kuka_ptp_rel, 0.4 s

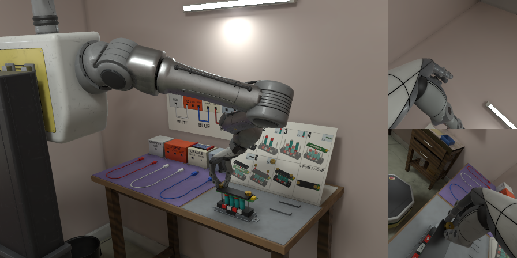R joints 36 68 -64 111 95 -46 -54, 483 -279 104, -2 -2 -100, 0 100 -2, 13, tips 16 36 134, 26 65 136, 7 65 135, -11 45 61. L joints -4 46 2 141 -28 -37 146, 513 351 608, 81 -56 17, -47 -80 -36, 104, tips 9 10 133, 25 -112 135, 7 -113 135, -11 -113 131. Torso joints 890. Base. Camera -581 -919 662, 79 56 -27, 56 -82 -6

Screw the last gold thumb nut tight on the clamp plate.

R: PTP_REL {A1 -24.54, A2 -6.98, A3 18.36, A4 9.11, A5 -52.81, A6 -1.69, A7 63.46}
R: GRIP(0.4)
R: SET_ring({ring_x 0.0, ring_y 1.1, ring_z -0.6})
L: PTP_REL {A1 0.01, A2 0.09, A3 0.09, A4 -0.02, A5 0.12, A6 -0.01, A7 0.04}
